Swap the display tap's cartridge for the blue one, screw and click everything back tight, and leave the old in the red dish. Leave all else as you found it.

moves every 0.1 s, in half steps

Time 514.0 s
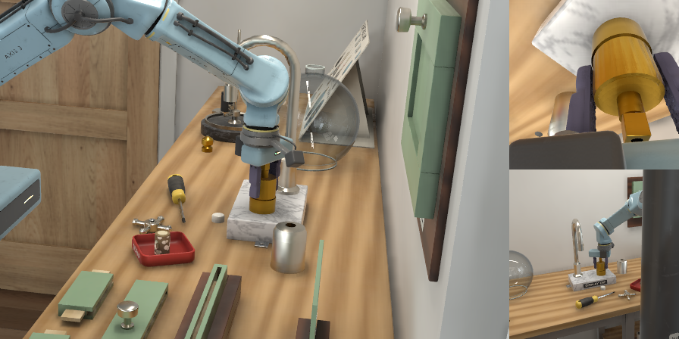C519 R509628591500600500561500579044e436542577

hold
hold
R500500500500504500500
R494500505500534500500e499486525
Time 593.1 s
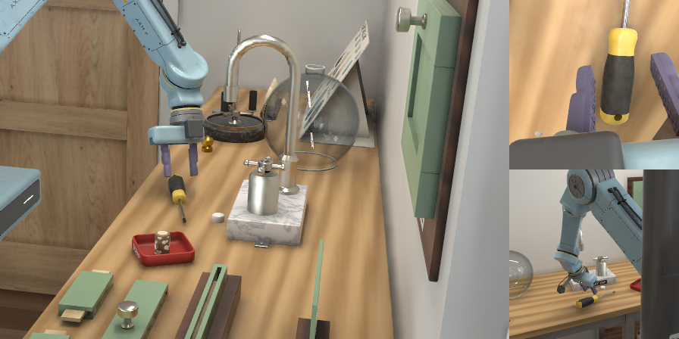C519 R478633628516592464413496451043e417525644

R515502444514418508500
R514508448509422505500
R511508449506426502500
R511508451504426499500
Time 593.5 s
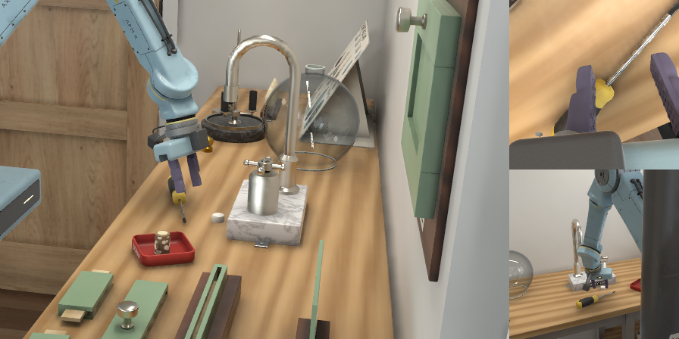C519 R481635617528595484456498410043e419520624

R512506453504430495500
R511506455502436492500
R507504471500454494500
R502502486501480496500
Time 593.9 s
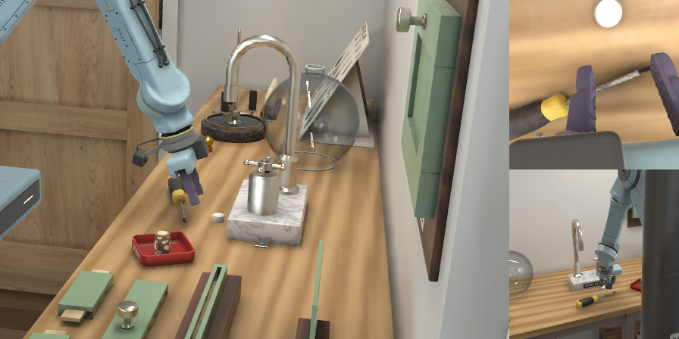C519 R483636609536593498495500400043e420519606

hold
hold
R504502499
R528512498
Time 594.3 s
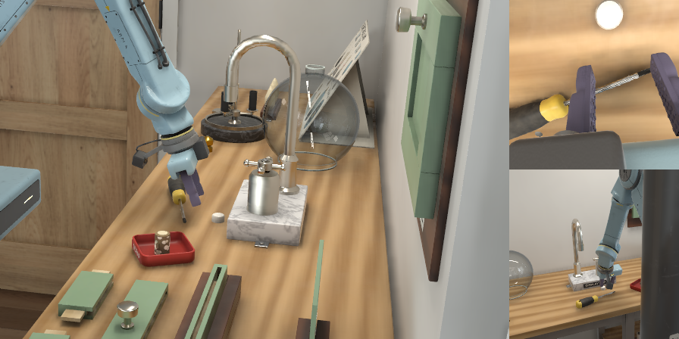C519 R484636608536593499495500400043e420519605

R552526495
R550536494
R531538495
R514524494
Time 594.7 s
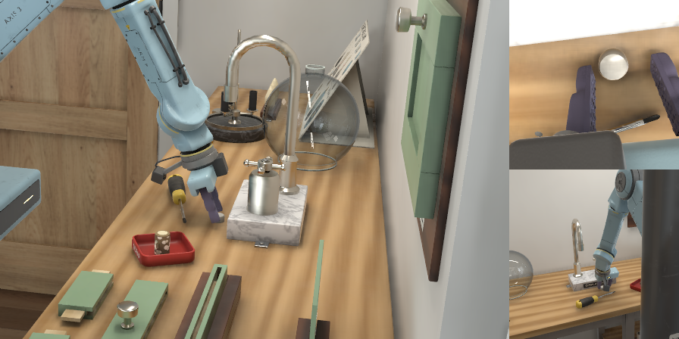C519 R492644607536593499495500400043e429527604

R504510493
R499504496
hold
hold
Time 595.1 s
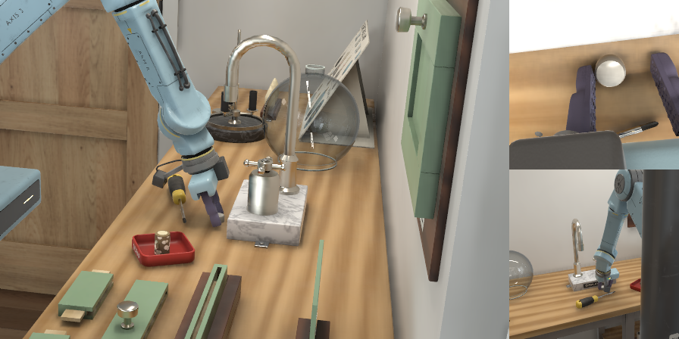C519 R493645607536593499495500400043e430528604

R500500500500500500473
hold
hold
hold
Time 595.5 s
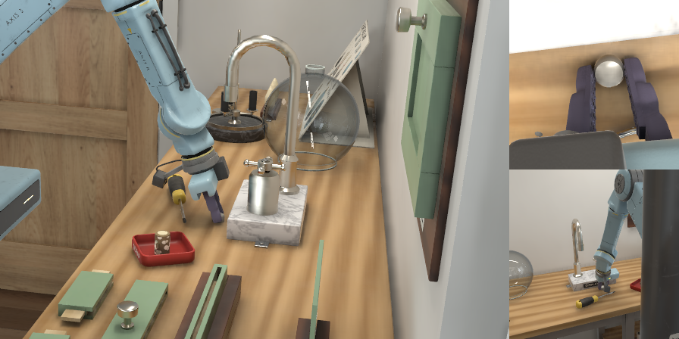C519 R493645607536593499495500400023e430528604

hold
hold
hold
R500500500500500500490
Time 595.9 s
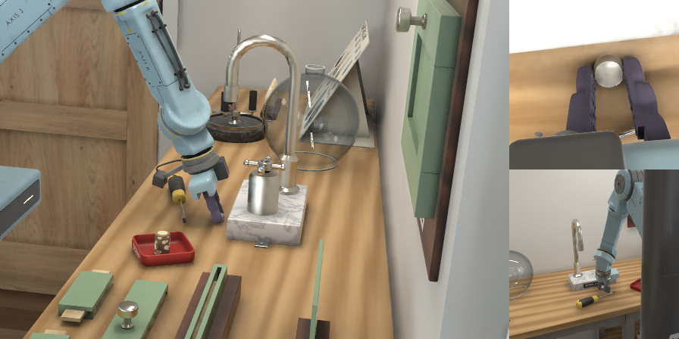C519 R493645607536593499495500400023e430528604

hold
hold
hold
hold
R500468500
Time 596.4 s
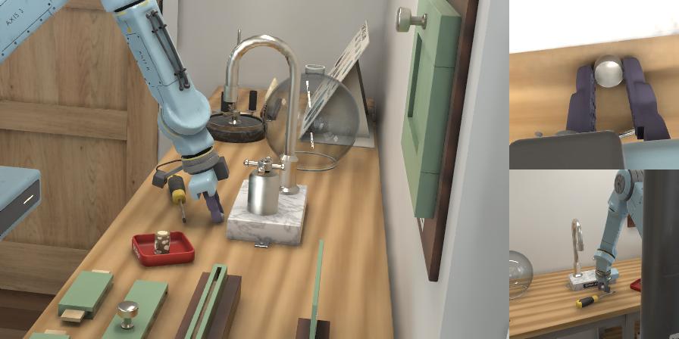C519 R493644607536593499495500400022e430528604

R502434499
R511404493
R522390490500502500500
R526376489
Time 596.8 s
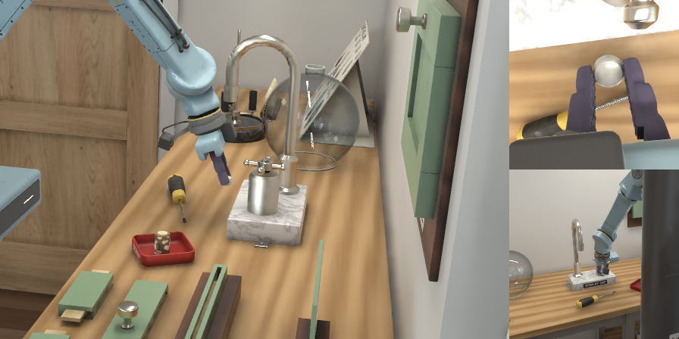C519 R496622605536593498494500400022e420520595

R528372490
R538376486499502502500e467482479
R547392483e488496484
R558460476500504500500
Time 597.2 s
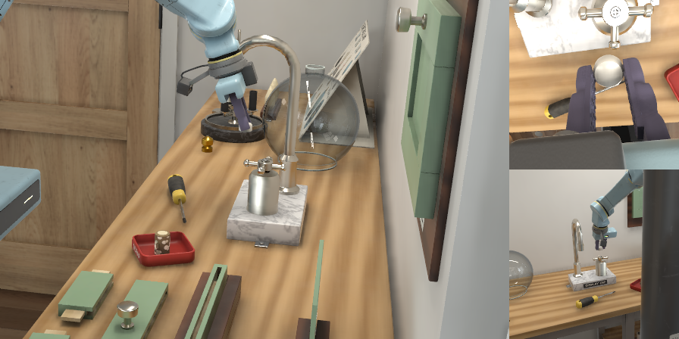C519 R505597602536593497493500400022e412516591

R564532473
R549564481
R524556490501502498500
R507530498
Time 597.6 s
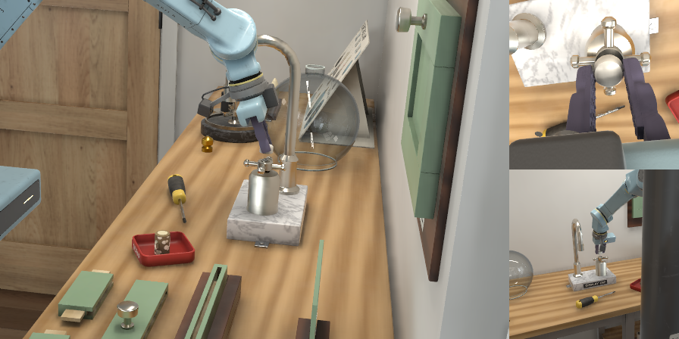C519 R513608598536593497491500400022e422523588

R502512499
hold
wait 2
R498504499
R496508499
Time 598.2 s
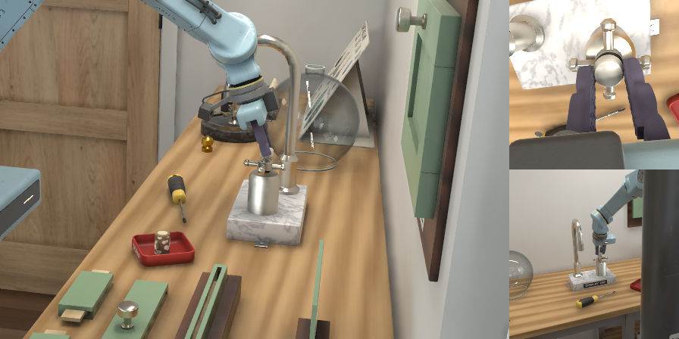C519 R513609598536593497491500400022e423524588

R498510499
R500510500
R500512500
R500512500
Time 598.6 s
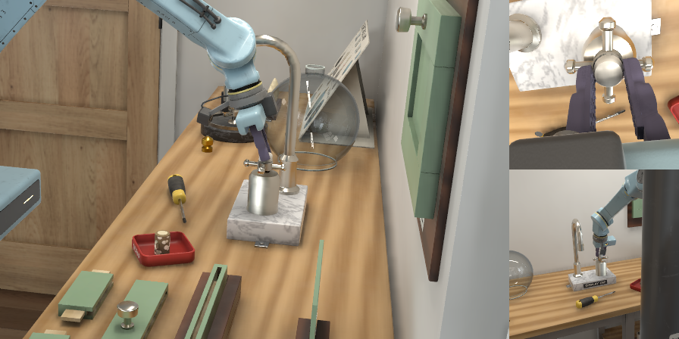C519 R513611598536593497491500400022e423524588

R500512500
R500516500
R500518500
R500522500
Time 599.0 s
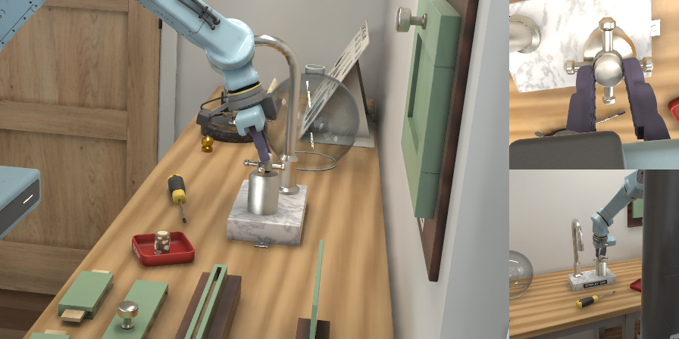C519 R513611598537593496491500400022e423524589

R500524500
R500526500
hold
hold
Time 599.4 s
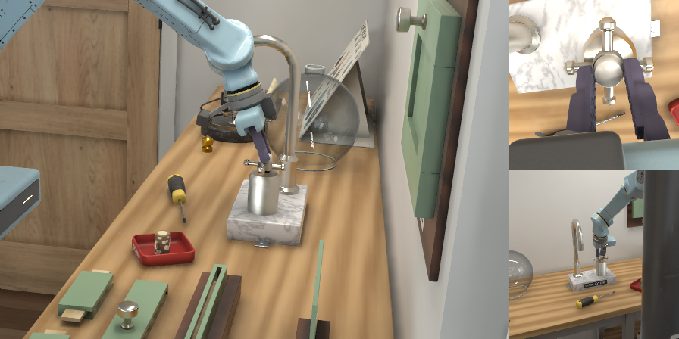C519 R513611598538592496491499400022e423524589

R502502501500500500500
hold
hold
hold
R500500500
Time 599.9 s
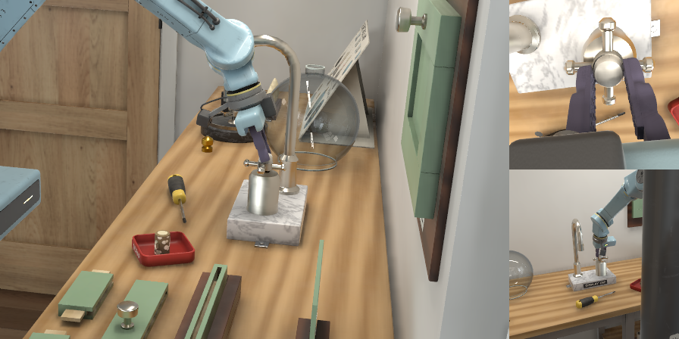C519 R513611598538592496491499400022e423524589

hold
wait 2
R500500500500500500512
hold
hold
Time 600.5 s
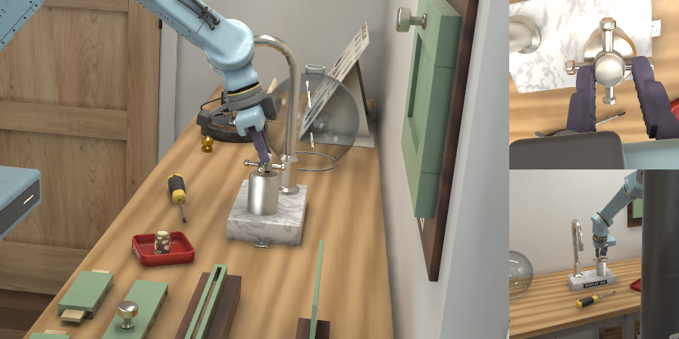C519 R513611598538593496491500400029e423524589

hold
R500498500
R497482503501500504500
R486466504
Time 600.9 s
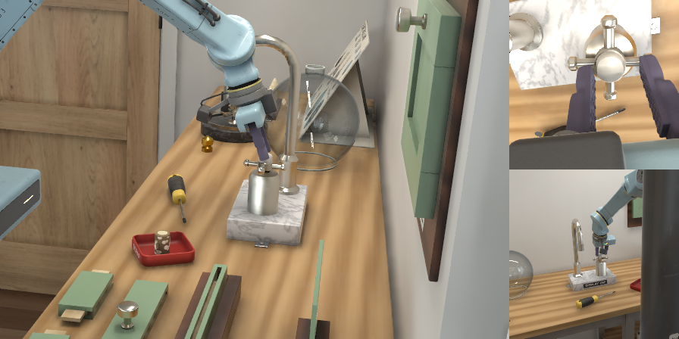C519 R512609599536593497491500400035e423524589

R453458505
R421456505
R417462504
R434476505
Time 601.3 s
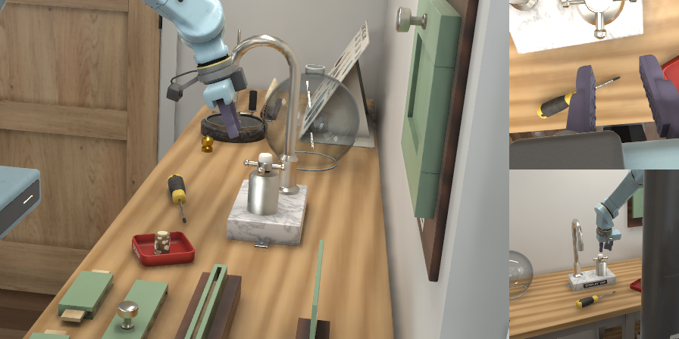C519 R497600600536593497491500400035e409514591

R463488504
R487496500
hold
hold
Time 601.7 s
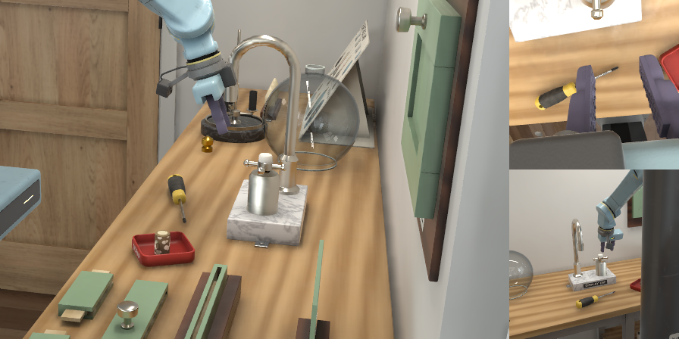C519 R494599600536593497491500400035e405511592

hold
hold
hold
hold
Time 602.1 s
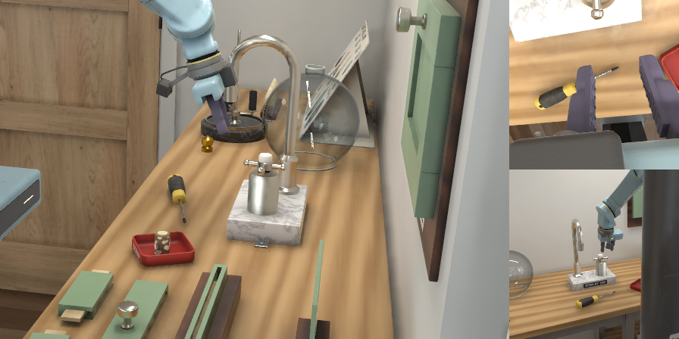C519 R494599600536593497491500400035e405511592

hold
hold
hold
hold
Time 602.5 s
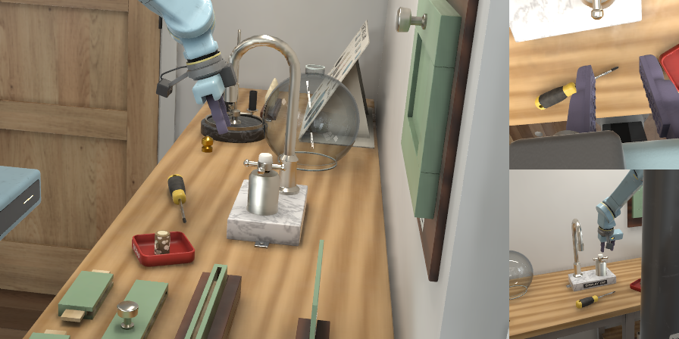C519 R494599600536593497491500400035e405511592

done
